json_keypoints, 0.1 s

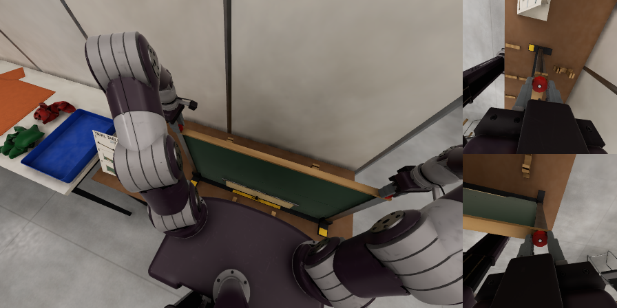R 371 -403 1242, 0 0 -100, 38 -92 0, 30. L 370 397 1243, 0 0 -100, 100 3 0, 31. Base. Camera 5 24 1830, 47 18 -86, 35 -93 0
{"right": {"points": [371.4, -403.1, 1361.6, 361.6, -380.1, 1241.6, 380.9, -426.5, 1241.6]}, "left": {"points": [370.0, 396.4, 1362.7, 395.4, 397.3, 1242.7, 344.7, 395.8, 1242.7]}, "base": [0.0, 0.0, 0.000]}

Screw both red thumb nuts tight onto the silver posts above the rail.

{"right": {"points": [371.5, -403.0, 1361.9, 372.1, -392.9, 1241.9, 370.3, -413.3, 1242.0]}, "left": {"points": [369.4, 396.9, 1363.0, 387.8, 388.0, 1243.0, 351.0, 405.8, 1243.0]}, "base": [0.0, -0.2, 0.000]}
